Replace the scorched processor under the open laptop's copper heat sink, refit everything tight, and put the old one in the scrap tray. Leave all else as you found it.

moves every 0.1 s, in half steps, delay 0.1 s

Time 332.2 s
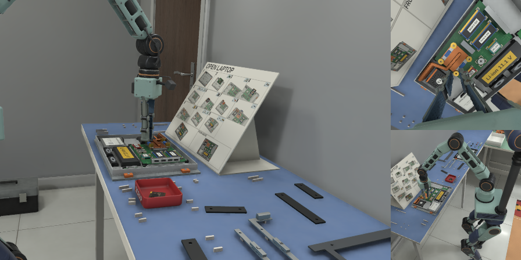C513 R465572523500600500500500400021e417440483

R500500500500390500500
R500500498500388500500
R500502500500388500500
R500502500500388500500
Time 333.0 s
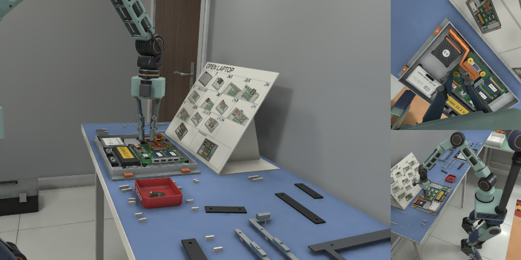C513 R465572523500600500599500510021e427444469

R500500500500390500500
R500500500500390500500
R500502500500392500500
R500502498500392500500e521524466
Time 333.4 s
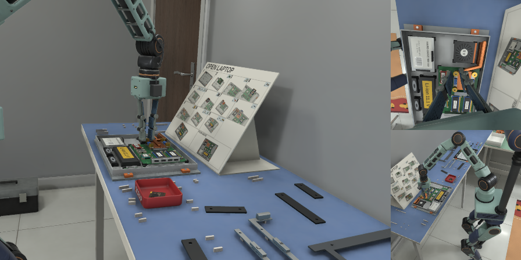C513 R465572523500600500559500580021e431448462

R500500500500390500500
R500500500500390500500
R500500500500394500500
R498502500500424500500e516520477
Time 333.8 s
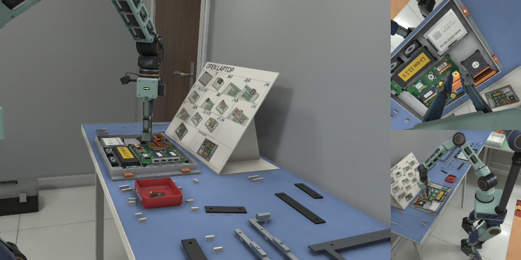C513 R465572523500600500482500598021e436453456

R500502500500452500500
R500502500500478500500
R500500500
hold
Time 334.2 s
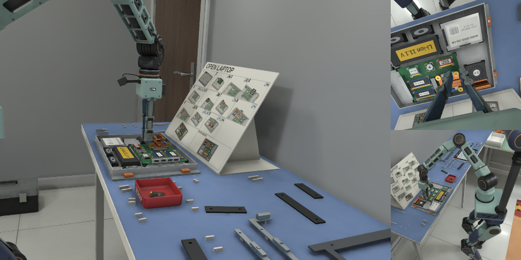C513 R465572523500600500461500592021e437455454

R500500500500500500479
hold
hold
hold
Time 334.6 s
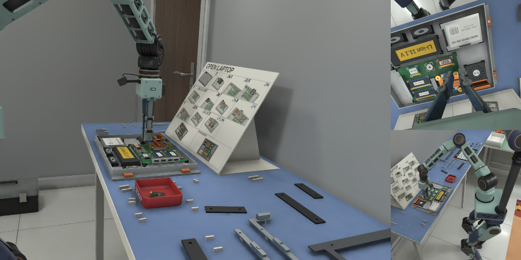C513 R465572523500600500461500592015e437455454

hold
hold
hold
hold
R500500500500546500500
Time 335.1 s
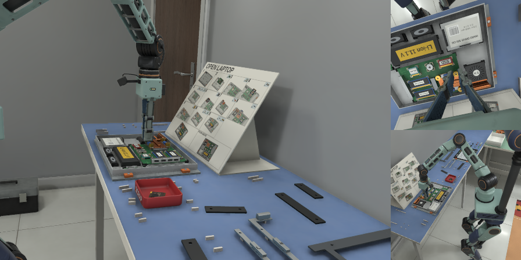C513 R465572523500600500461500592014e437455454

R500500500500594500500
R500500500500612500500
R500500500500608500500e481476526
R500500500500610500500
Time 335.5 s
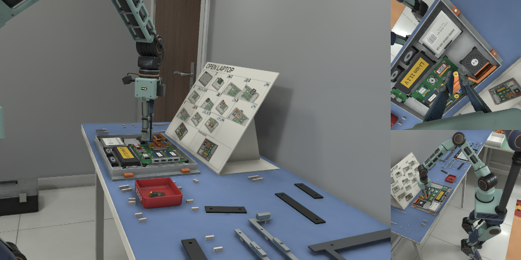C513 R465572523500600500525500597014e434451458

R500500500500610500500
R500500500500610500500
R500500500500612500500
R500500500500612500500e478484529
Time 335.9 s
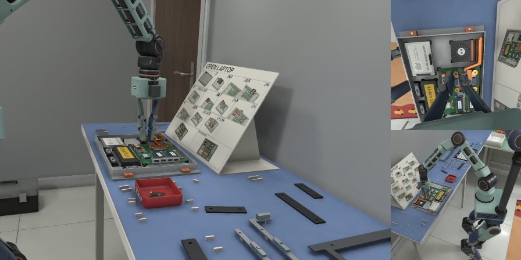C513 R465572523500600501593500537014e428445467

R500500500500610500500
R500500500500610500500
R500500500500610500500
R500500500500608502500
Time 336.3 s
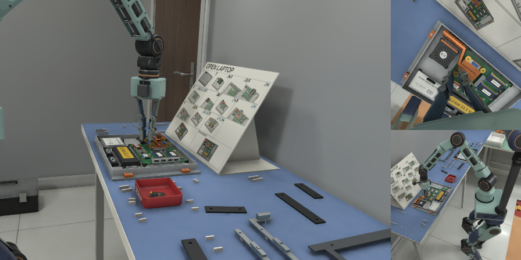C513 R465573522500600501590500456014e424442473

R500500500500610502500
R498500500500612500500
R498500500500610500500e482492529
R500500502500608502500
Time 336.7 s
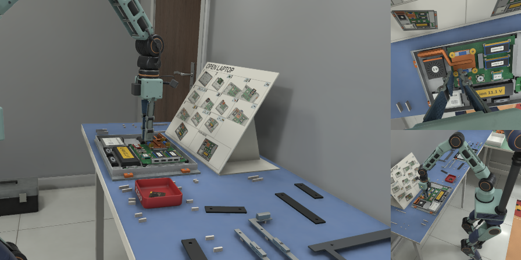C513 R465573522500600500538500407014e420440479

R500500502500612502500
R500500502500612500500
R498500501500608500500
R500500502500612500500
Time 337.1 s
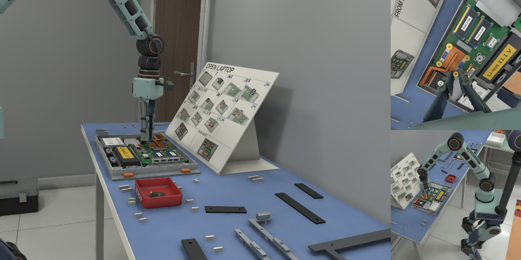C513 R465573522500600500447500415014e415439488

R500500502500604500500
R500500502500578500500
R500500502500546500510
R500500502500520500506
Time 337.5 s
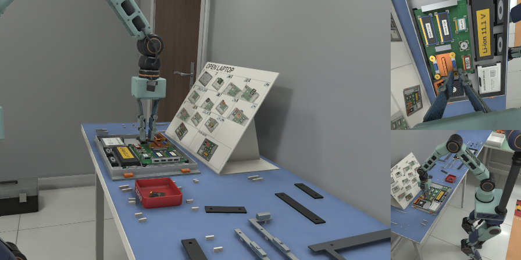C513 R465573522500600500409500459014e412440493

hold
R500500500500500500500
hold
hold
R500498498500454500500e511498480
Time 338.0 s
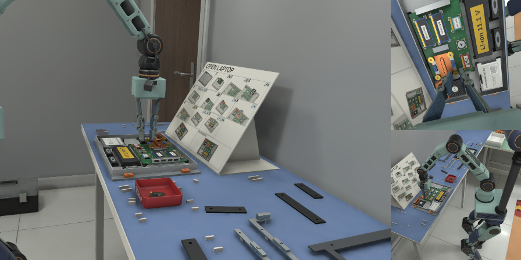C513 R465573523500600500408500461021e411440493

R500498498500406500500
R500498498500388498500
R500500500500390498500
R500500500498390500500
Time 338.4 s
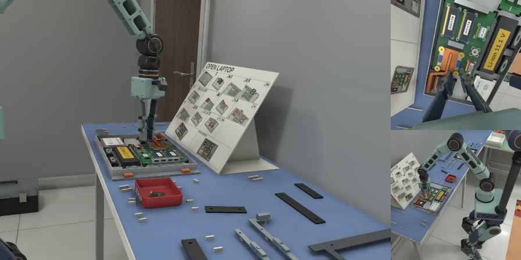C513 R465572522500600500459500409021e415439486

R500500500498390500500
R500500500500388500500e524506463
R500500500500388500500
R500500500500390500500
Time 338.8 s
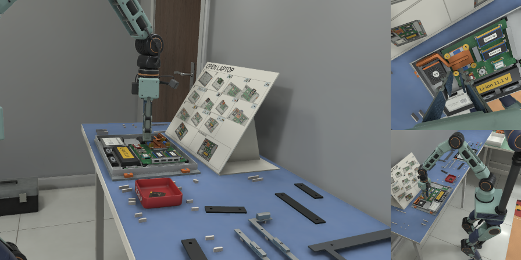C513 R465572522500600500540500408021e420440479

R500500502500388500500
R500502498500388500500
R500500498500390500500
R500500500498388500500e525516465
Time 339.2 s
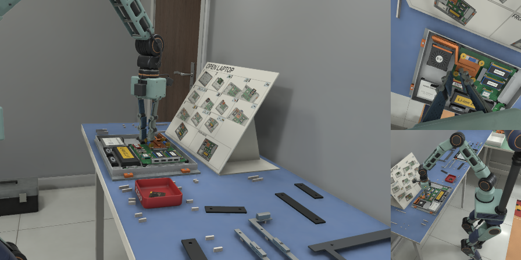C513 R465572522500600500591500459021e423442474

R500502500498390500500
R500502500500390500500
R500500500500390500500
R500500500500390500500
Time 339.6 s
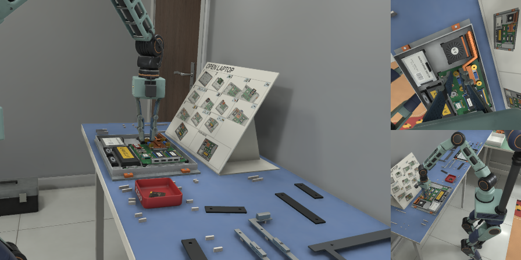C513 R465572522500600500587500549021e429446465

R500500500500390500500
R500500498500390500500
R498500500500390500500e524528465
R500502500500390500500
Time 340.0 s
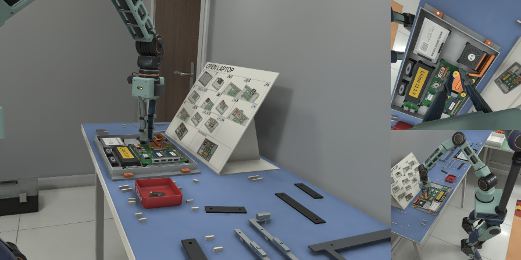C513 R465572522500600500532500595021e432449460

R500502500500396500500
R500502500500422500500
R500502500500452500500
R500500500500478500500
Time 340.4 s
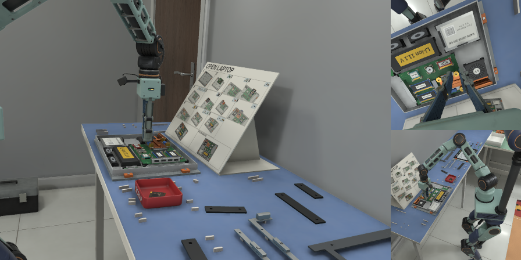C513 R465572522500600500464500593021e437455454

hold
hold
R500502500500502500479
hold
hold
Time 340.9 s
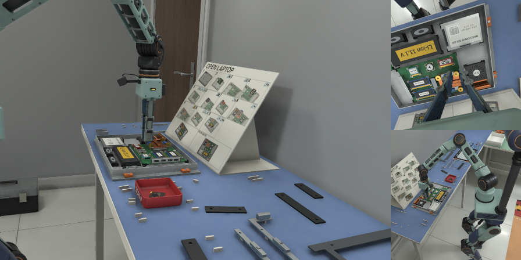C513 R465572522500600500461500592018e437455454

hold
hold
hold
hold
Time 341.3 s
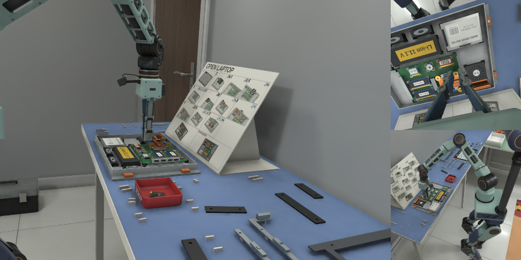C513 R465572523500600500461500592014e437455454

hold
R500500500500546500500
R500500500500592500500
R500500500500608500500e483476525
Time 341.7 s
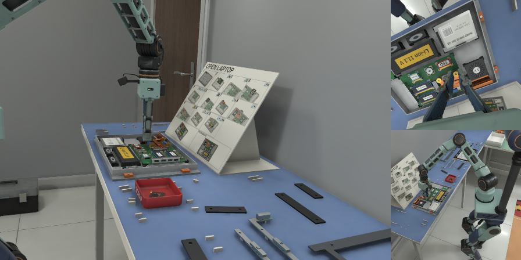C513 R465572523500600500494500600014e435453457

R500500500500610500500
R500500500500608500500
R500500500500610500500
R500500500500612500500
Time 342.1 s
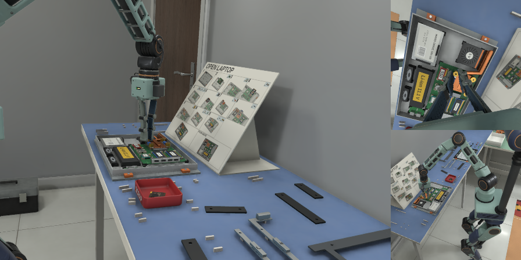C513 R465573523500600500570500572014e431448463

R500500500500612500500
R500500500500612500500e480484530
R500500500500610500500
R500500500500610500500
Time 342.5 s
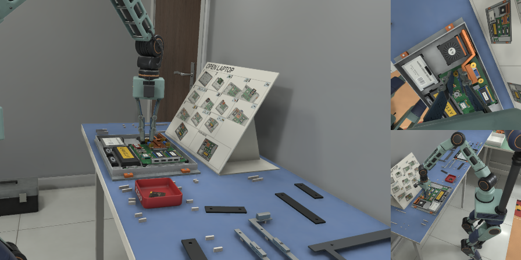C513 R465573523500600500600500497014e426444470

R500500500500612500500
R500500500500612502500
R500500500500610502500
R500500500500610500500
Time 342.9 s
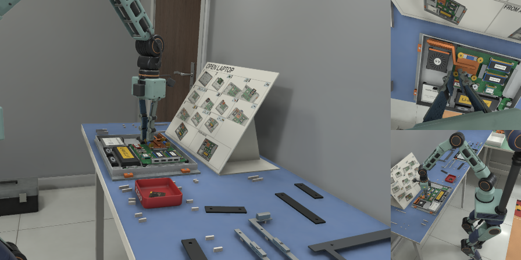C513 R466573523500600500564500423014e422441477

R498500500500610500500
R500500500500610500500e483494525
R500500500500610500500
R500500502502612500500
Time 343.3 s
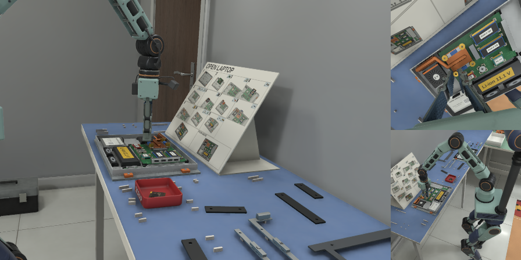C513 R466573522500600500487500401014e418440484

R498500501502612500500
R498500501500610500500
R500500502500604500500
R500500502500576500500
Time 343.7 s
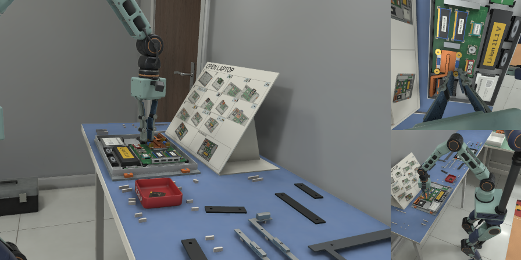C513 R465573522500600500424500435014e414439489

R500500502500546500510
R500500502500522500506
hold
hold
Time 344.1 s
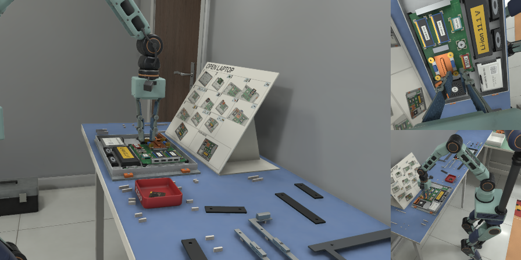C513 R465573523500600500408500462020e411439493

hold
hold
R500498500500454500500
R500498500500408500500
R500498498500388500500
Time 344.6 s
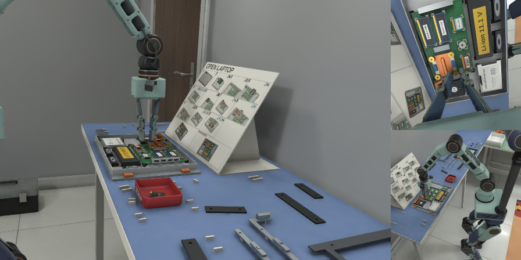C513 R465572523500600500419500441020e413439490

R500498500500388500500e524502463
R500500500500390500500
R500500500500390500500
R500500500500390500500
